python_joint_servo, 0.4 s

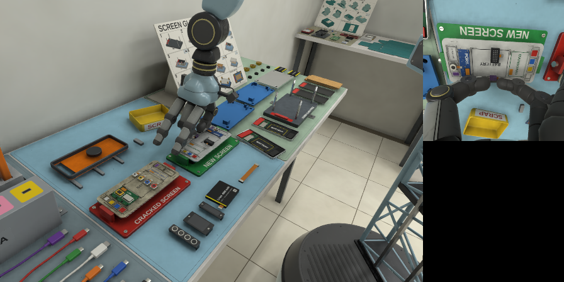R joints 13 52 0 106 11 21 -74, 689 -128 847, 4 5 -100, 63 78 7, 10, tips 0 -18 158, 30 125 157, 0 16 160, -30 124 157. Torso joints 624. Camera 740 553 1285, -12 -82 -56, -99 8 10
arm.servo_j([0.224, 0.914, -0.004, 1.844, 0.184, 0.359, -1.291])
arm.gripper.move(0.010)
arm.move_thumb(0.000, -0.018, 0.158)
arm.move_index(0.030, 0.125, 0.157)
arm.move_middle(0.000, 0.016, 0.160)
arm.move_ring(-0.030, 0.124, 0.157)
torso.move(0.624)

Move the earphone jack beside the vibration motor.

arm.servo_j([0.225, 0.923, -0.002, 1.842, 0.184, 0.352, -1.291])
arm.gripper.move(0.011)
arm.move_thumb(0.000, -0.017, 0.158)
arm.move_index(0.030, 0.125, 0.156)
arm.move_middle(0.000, 0.015, 0.160)
arm.move_ring(-0.030, 0.125, 0.158)
